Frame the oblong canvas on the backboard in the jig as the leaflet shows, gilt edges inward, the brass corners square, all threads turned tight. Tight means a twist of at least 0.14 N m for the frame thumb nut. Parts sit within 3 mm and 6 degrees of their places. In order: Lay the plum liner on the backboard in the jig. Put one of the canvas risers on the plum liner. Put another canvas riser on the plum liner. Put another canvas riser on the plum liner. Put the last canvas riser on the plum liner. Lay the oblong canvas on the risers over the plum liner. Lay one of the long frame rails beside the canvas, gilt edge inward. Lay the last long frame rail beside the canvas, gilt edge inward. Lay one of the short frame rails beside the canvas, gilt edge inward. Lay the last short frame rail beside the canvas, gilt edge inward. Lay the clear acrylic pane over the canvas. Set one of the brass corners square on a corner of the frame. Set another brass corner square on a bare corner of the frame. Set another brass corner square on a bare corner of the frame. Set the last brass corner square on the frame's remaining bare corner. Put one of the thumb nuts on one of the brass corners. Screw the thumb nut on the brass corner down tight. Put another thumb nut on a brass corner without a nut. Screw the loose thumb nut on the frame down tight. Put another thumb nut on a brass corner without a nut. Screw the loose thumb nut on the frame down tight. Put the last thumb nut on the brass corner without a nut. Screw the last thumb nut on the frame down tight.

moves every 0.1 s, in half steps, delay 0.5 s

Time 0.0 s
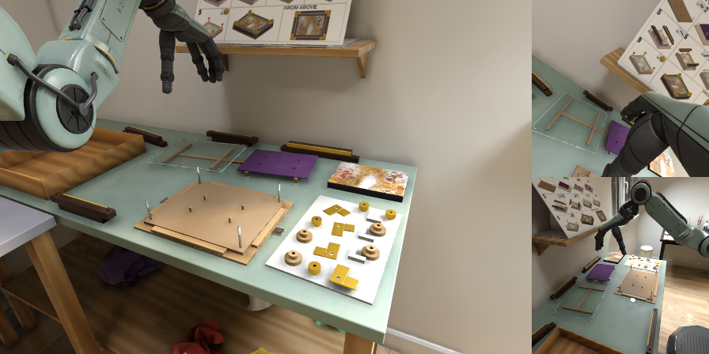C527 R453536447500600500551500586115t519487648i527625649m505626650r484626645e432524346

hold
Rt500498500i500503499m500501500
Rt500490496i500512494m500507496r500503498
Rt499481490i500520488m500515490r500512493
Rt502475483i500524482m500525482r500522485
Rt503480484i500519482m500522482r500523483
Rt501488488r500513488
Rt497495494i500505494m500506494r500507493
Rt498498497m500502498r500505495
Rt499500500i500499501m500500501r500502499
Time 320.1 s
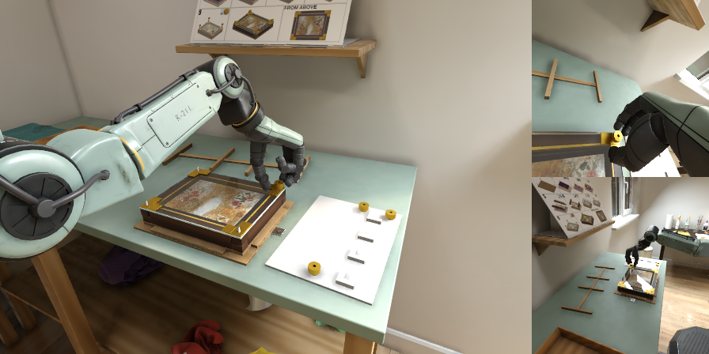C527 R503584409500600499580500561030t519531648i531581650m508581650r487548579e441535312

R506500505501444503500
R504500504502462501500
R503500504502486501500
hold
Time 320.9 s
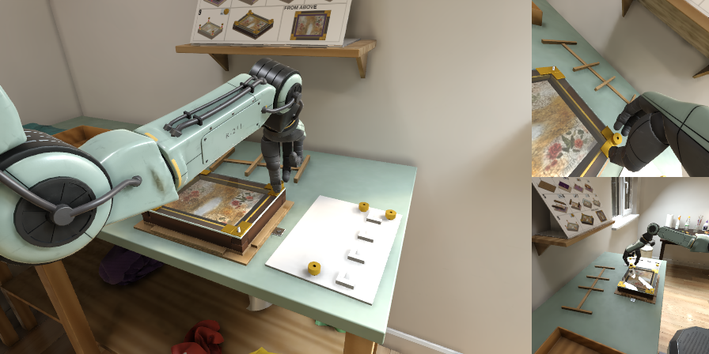C527 R504584410500600500520499598030t519531648i531581650m508581650r487548579e449533312

R498506499t500504500m500495500
Ri500496500
R500500500t500503500i500496500m500496500
Rt500503500i500496500m500495500
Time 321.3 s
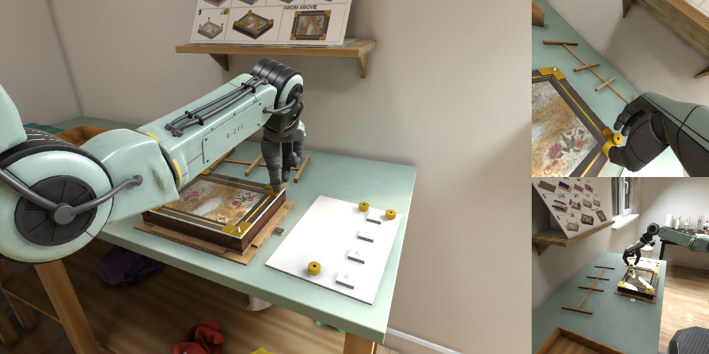C527 R504584410500600501520499598030t519531648i531581650m508581650r487548579e449533312

Rt500503500i500496500
Rt500503500i500496500m501500500
Rt500503500i500500501
Rt500504500i500501500m500501500
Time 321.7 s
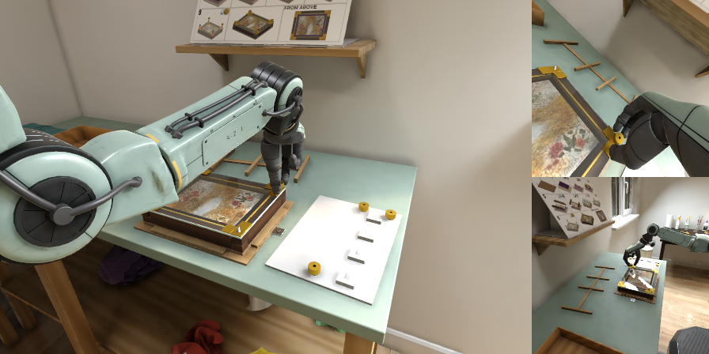C527 R504585410500600500520500598022t519535648i531576650m508576650r487548579e449533312

Rt501506498i499495498m499495498r500500499
R500500500498502499500t501514495i498490496m499490496r500500497
R498500499500522500500t501514495r500500496
R497498496500542500500r500500496
R497498496500548500500t503515496r500500497
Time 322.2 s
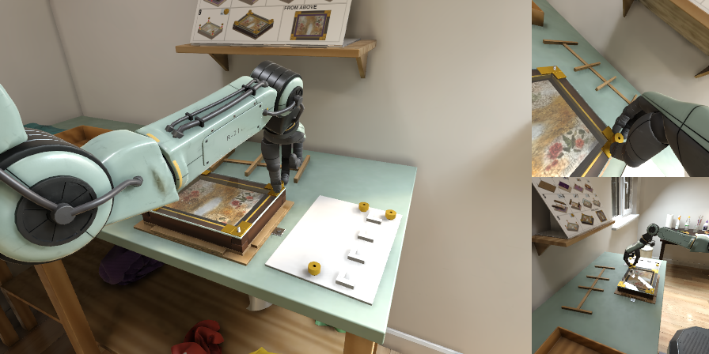C527 R504585410500600500520500598016t520539649i531573651m508574650r487548579e449533312

R499498497500550500500t504516495i499491497m500489495r500500497
R499498497500552500500t505519494i499490497m499487495r500501497
R499500497498552499500t505519493i498489496m499486494r500501497
R499500497498552499500i498490497m499485494r500501497
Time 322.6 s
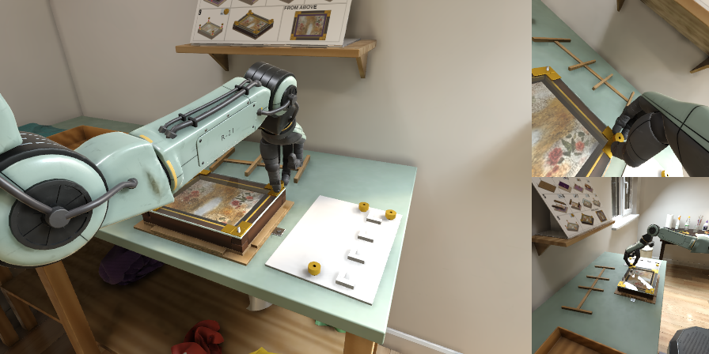C527 R504585410500600500536500593012t518541647i530571649m508573650r487548575e447534311

R502498501500548500500t506518494r500501497
R502498501500530500500
hold
R501498498498502499500t508519494r500502499
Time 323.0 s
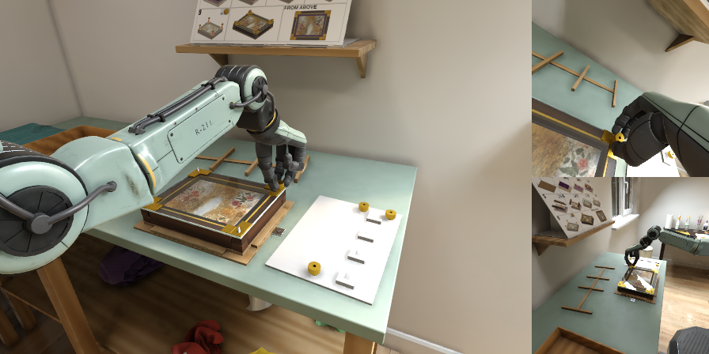C527 R504585410500600500568500573010t517542647i531570649m507573650r487549571e443535311

hold
hold
R499498497500522500500t509522492i497490496m499485493
R497498496500544500500t509523491
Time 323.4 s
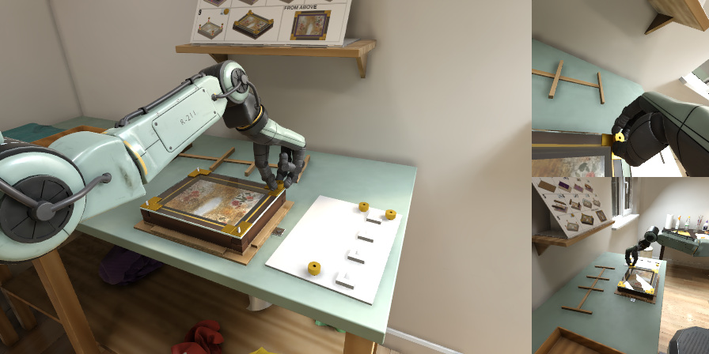C527 R504585410500600501583500556009t516542647i531569649m508573650r487550568e442535313

R496500498500552500500i497489495
R496498498498552499500
R498498499498552499500
R499500497499552502500
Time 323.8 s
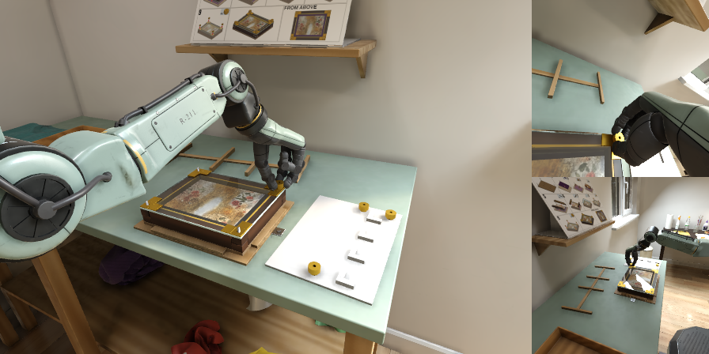C527 R504585410500600500584500554009t517542647i532569649m508573650r487552568e442535313

R501498498499552502500
R502498496497548501500
R502498496498530499500t510521492i496488496m500484493
hold
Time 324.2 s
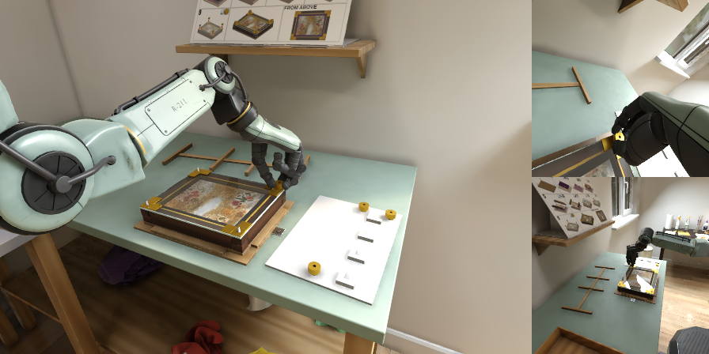C527 R503585410500600501598499518008t517544647i532570649m507573650r487552568e441532319

hold
R500498496499502502500
hold
hold
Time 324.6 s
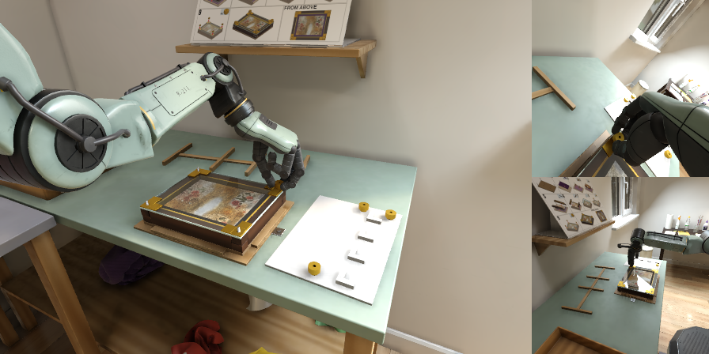C527 R504585411500600500598500483008t517543647i532569649m507573650r487552568e443527330

R497498496500516500500
R497500496500530500500t511523491
R499500497497534501500
R500498496497532501500
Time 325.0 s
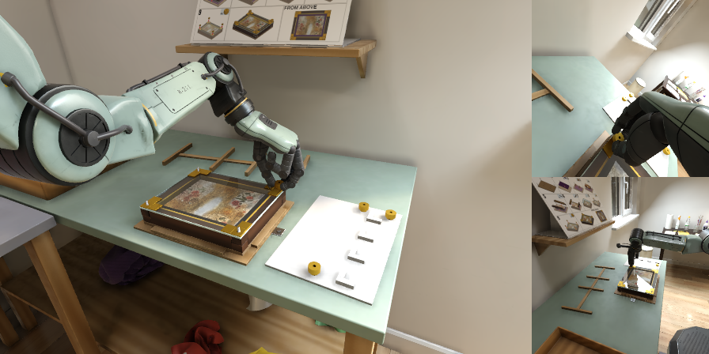C527 R504585411500600500598500480009t517542647i531569649m507572650r487552568e443526331

R500498496499520502500
R498498495499508502500
hold
hold
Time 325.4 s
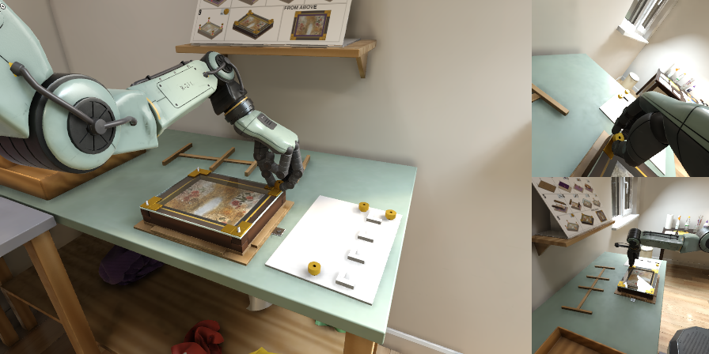C527 R504585411501600501594500467009t518543647i531569649m507572650r487552568e444525334

R498500495499516502500
R497500496499532502500
R497500496499536502500
R498498495499532502500
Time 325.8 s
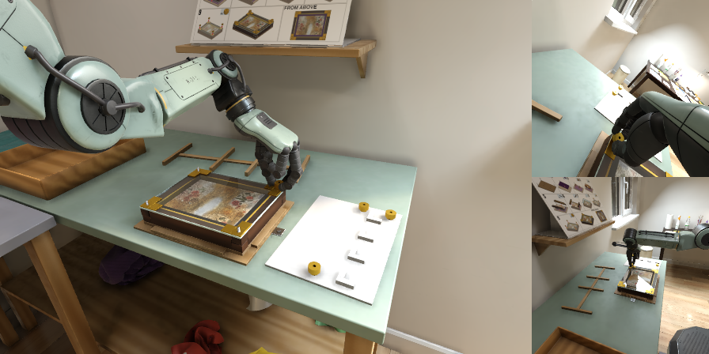C527 R504585411501600500590500456009t518542647i531569649m507572650r487552568e445521339

R498498495499522502500t512523491
hold
hold
R496500496499516502500
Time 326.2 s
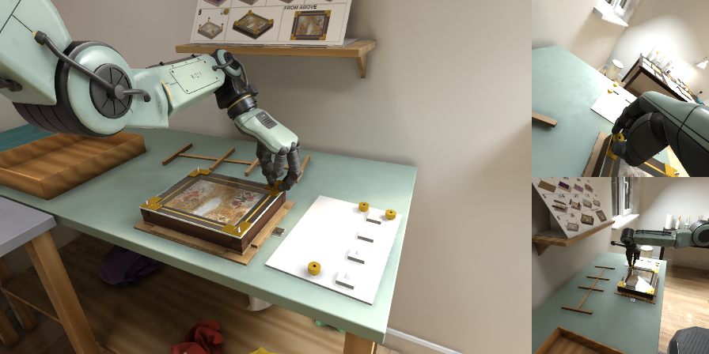C527 R504585411500600500581500441009t518542647i531569649m507572650r487552568e448516345

R497500496499530502500
R497500496499536502500
R496500496499534502500
R496500496499522502500
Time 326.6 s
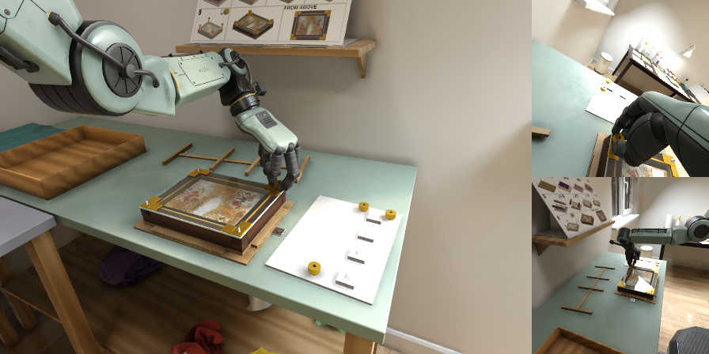C527 R504585411500600500575500434009t518542647i531569649m507572650r487552568e449513348

hold
Rt513524491m499484492
Rt504523491i498489496m499482491
Rt500522492
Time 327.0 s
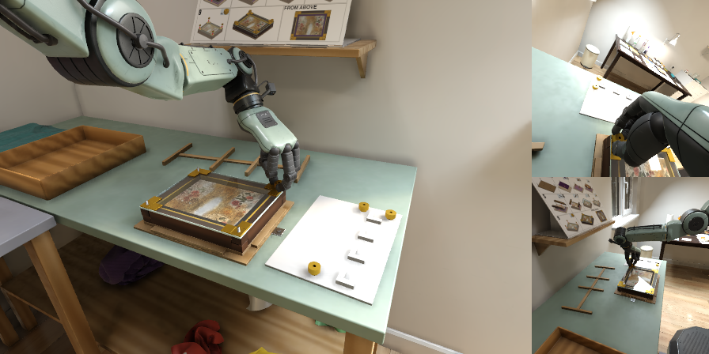C527 R504585411501600500561500420010t517542647i531569649m508573650r487552568e452506354

hold
R498498499500500500500
Rt499523491i498491496
R496498498
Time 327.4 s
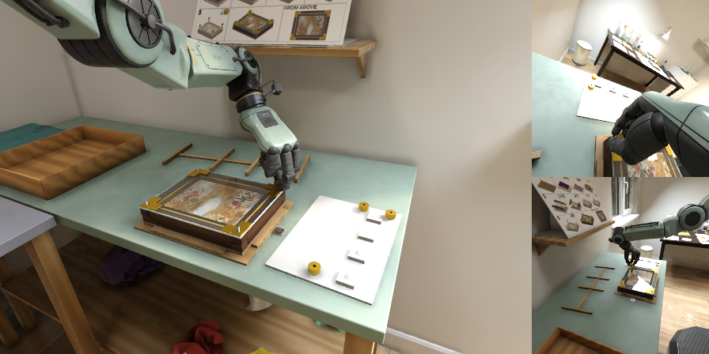C527 R505585411501600500556500417006t527544647i530566649m507572649r487552568e454502357

Rt498523492
R500500500500500500500
hold
R498498499t497523491i498493497
hold
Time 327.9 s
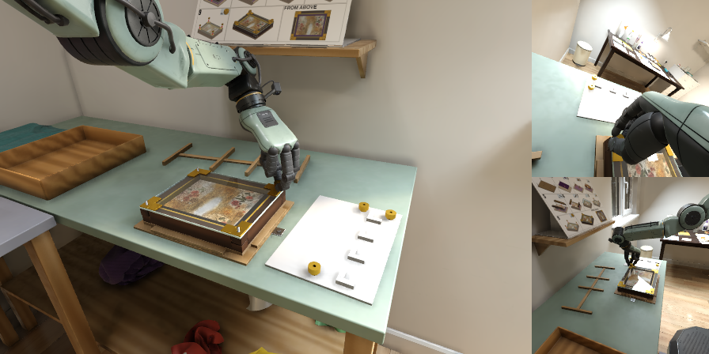C527 R505585411501600500556499417005t526544647i530565648m506571649r487552568e454501358

R500500500500500500500
hold
Rt496523490i499493497m501482491
hold
Rt495523490
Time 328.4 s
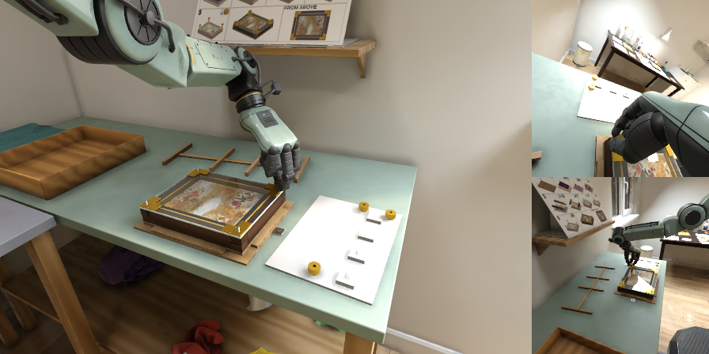C527 R505585411501600500556499417005t525544648i530565648m506572650r487552568e454501358

Rt497513496i499496499m500489496
Rt500501500i499500500m499499500
Rt500499500i500501500m499500500
Rm499500500
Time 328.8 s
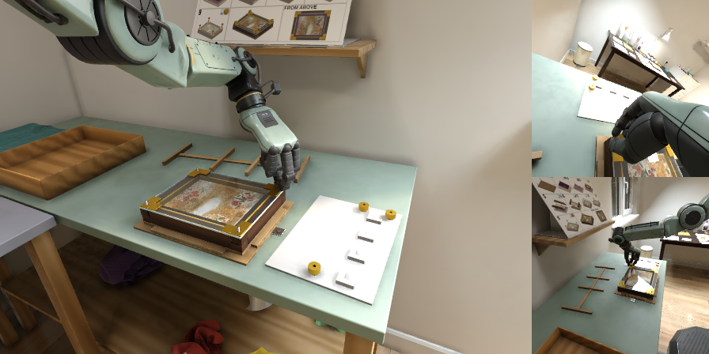C527 R505585411502600500557499418006t525544648i530565648m507572650r487552568e454501358

Ri500501499m500500499
Rt500499500i500501500m500501499
Rt500496500i500505500m500504499
Rt497491500i500511501m501508500r500498505
Rt496493500i500513501r500499506
Rt496496500i501507501m502502500r500499506
R500492496r500499506
R498476486499502502500r500498505
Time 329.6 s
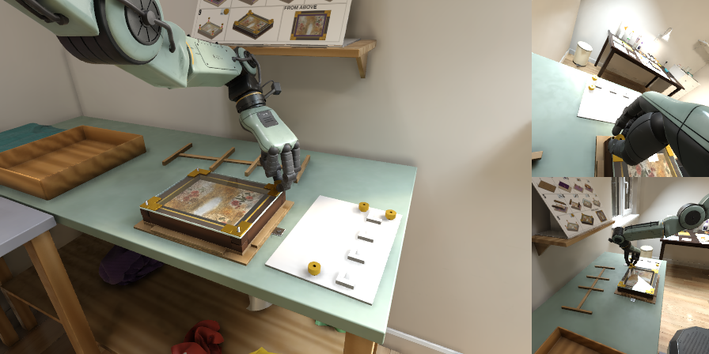C527 R505585411501600500556499417011t525541648i530568648m506574650r487552568e454501358

R497468474501500503500i500499500m500499500r500498504
R503476463504498500500
R509490455506498496500t499500500
R511496456507496495500r500500501
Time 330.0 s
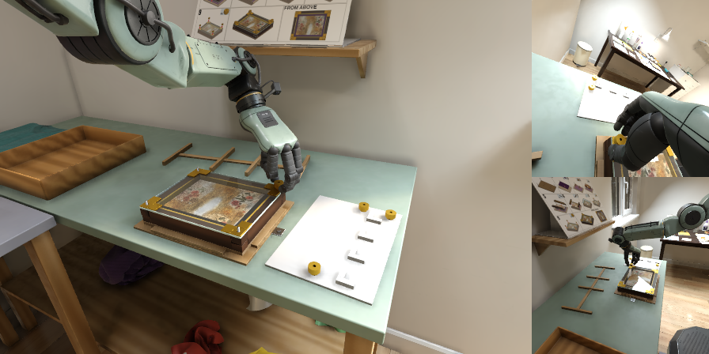C527 R505585411501600500556499417028t521533648i530580650m508581650r487550574e454501358

R511498456504496496500
R514498442504496496500
R520498425505494494500
R522500412502492496500
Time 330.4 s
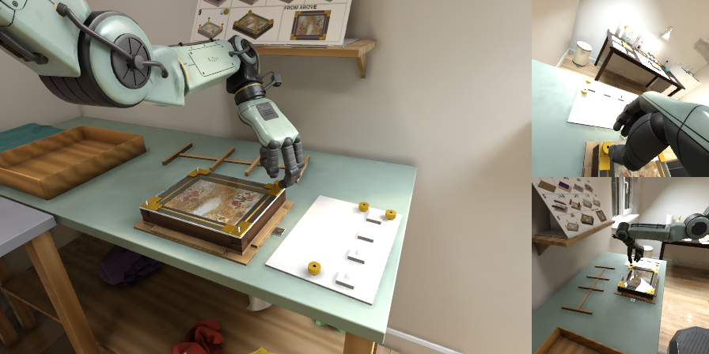C527 R506579404502600503557502418027t520533648i531579650m508579650r487548579e451515346

R524502407498492499500
R526504408492492503500
R527508411488490505500
R525518414488492505500
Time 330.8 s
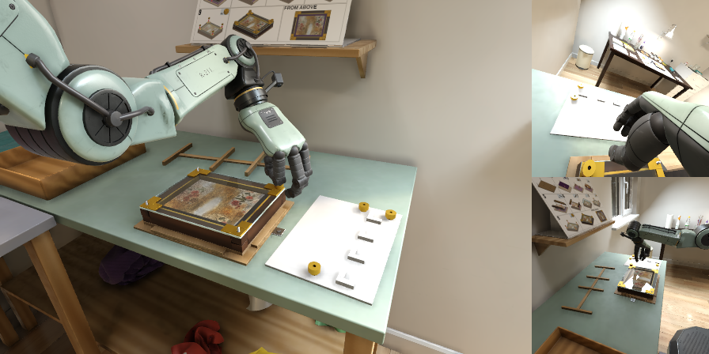C527 R508578393504600507560503420027t520533648i531579650m508579650r487548580e449523335

R524532416491492504500
R517540435495494502500
R508544466
R503536490
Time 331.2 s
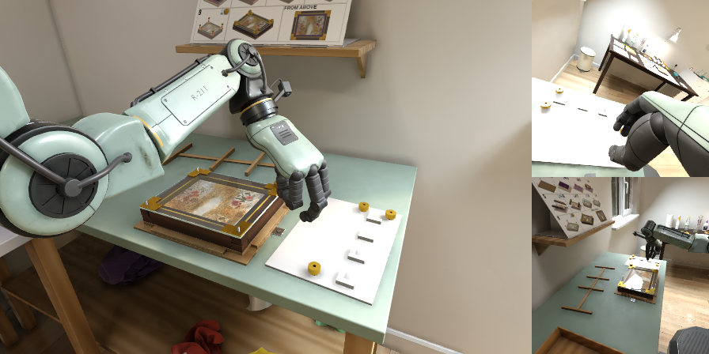C527 R514579371502600504566502425027t520533648i531579650m508579650r487548580e445533315

R500518500
hold
hold
hold
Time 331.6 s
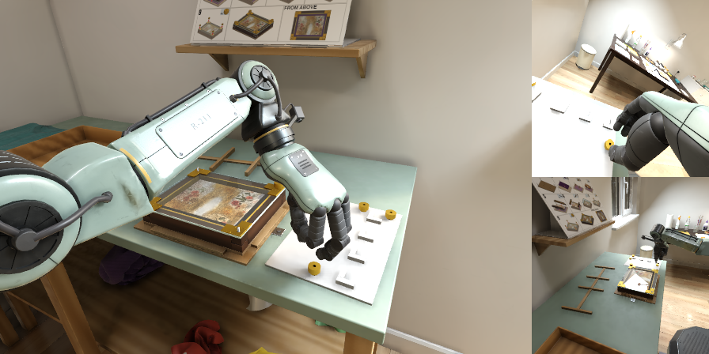C527 R518587356500600500569501427027t520533648i531579650m508579650r487548580e443536306

hold
hold
hold
R498516499
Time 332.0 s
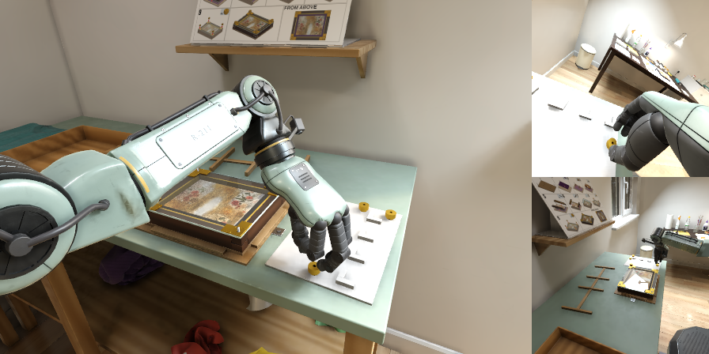C527 R518590356500600500569500427027t520533648i531579650m508579650r487548580e443536306

R498532499
R498534499
R500526500
R500514500
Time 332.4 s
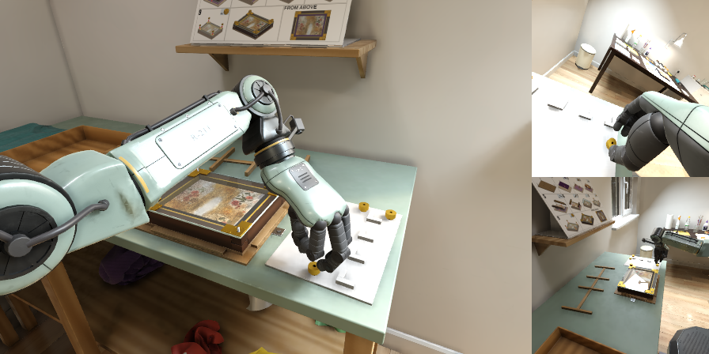C527 R518590356500600500569500427027t520533648i531579650m508579650r487548580e443536306

R500504500
hold
Rt501505499i500498499m500497499r500501498
Rt501511498i499495499m500495498r500500496
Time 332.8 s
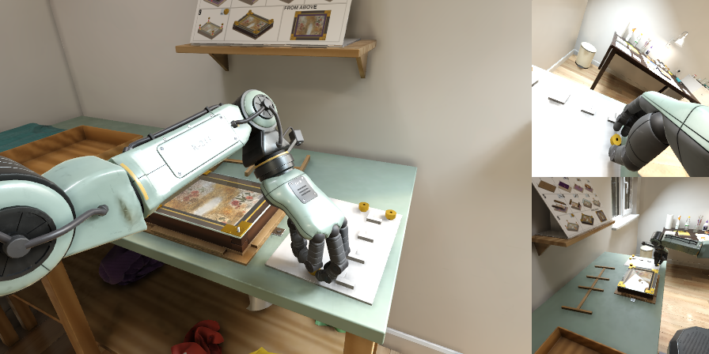C527 R517596356500600500569500427027t520533648i531579650m508579650r487548580e443536306

Rt501512497i499494499m500494498
Rt499496501i500502501m500501501r500500502
Rt499493502
Rt500498501i500501500m500501501r500500502
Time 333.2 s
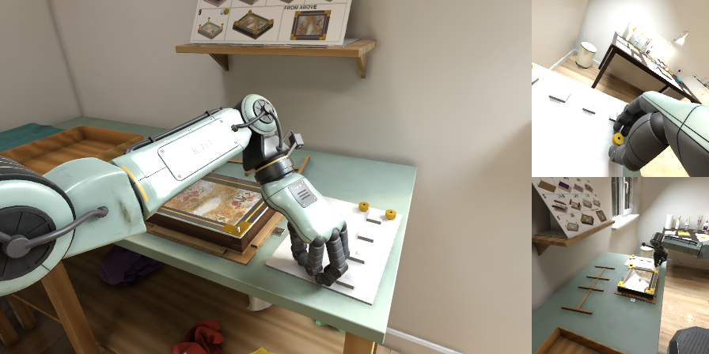C527 R517597356500600500569500427026t520534648i531578649m508579649r487548579e443536306

Rt501506499i500497499m500497499r500500497
R500498500t501509498i500495499m500496499
R498480499499498502500r500500496
R497470501m500497499r500500497
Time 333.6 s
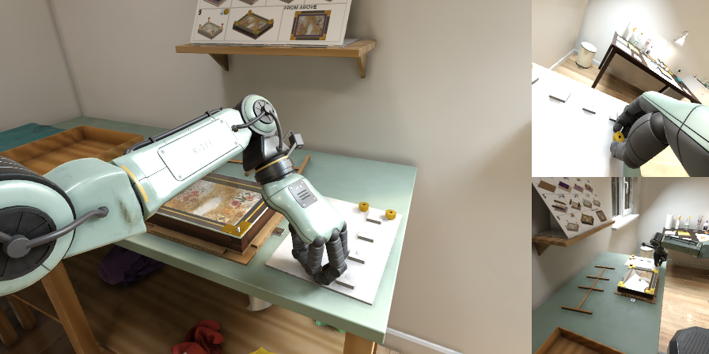C527 R517597356500600500569500427021t520537648i530577650m508577649r487548579e443536306

Rt500504499i499497499r500500497
R500496500r500500497
R500500500t500505499r500501497
Rt500503500i500498500r500500498
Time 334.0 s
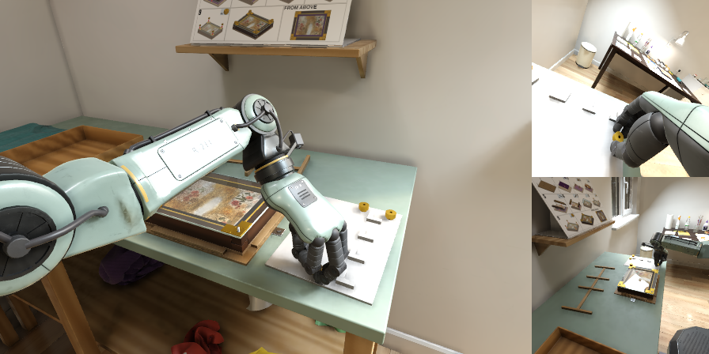C527 R517595356500600500569500428014t520541647i531575649m508575649r487548576e442537306

Rt500501500i500499500m500499500r500500501
Rt500499500i500501500m500501500r500499502
Rr500500502
Rt500499500i500502500m500502500
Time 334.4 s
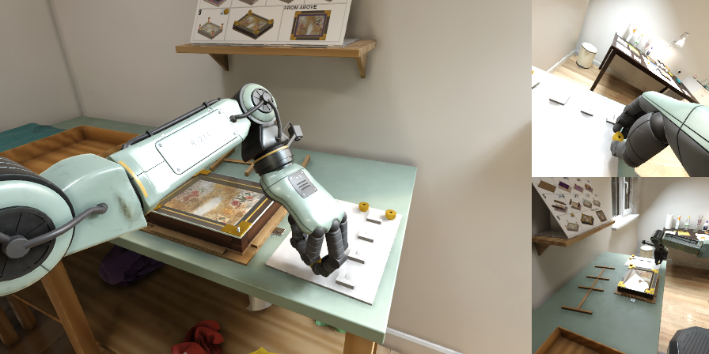C527 R517593356499600500569500428013t520541647i530574649m508574649r487549572e442536306

hold
Rt500499500
Rt500497500i500501500m500502500r500500503
Rt500495501i500502501m500502501r500500504
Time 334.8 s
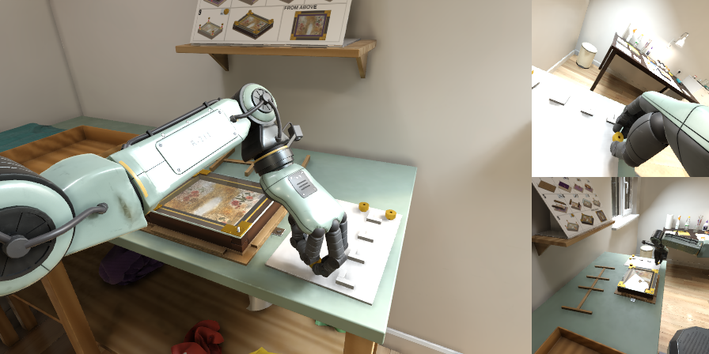C527 R517593356499600500569500428015t520540648i530575649m508575649r487548573e442536306

Rt500495501m500502501r500500505
hold
Ri500501500m500501500r500500502
Rt500499500r500500501
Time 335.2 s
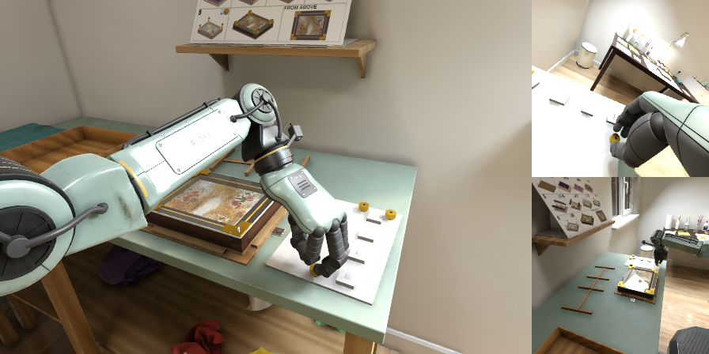C527 R517593356499600500569500428018t520539648i530576649m508576649r487549573e442536306

hold
hold
R500478500
R500458500500498500500
R504460497500484500500
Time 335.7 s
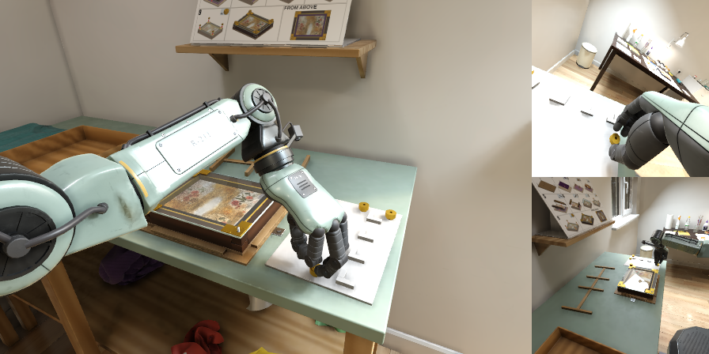C527 R517593356499600500569500428026t519534649i530579650m508579650r487548579e442536306

R505478494500472500500
R505508494500478500500
R504528497501488498500
R500524500
hold
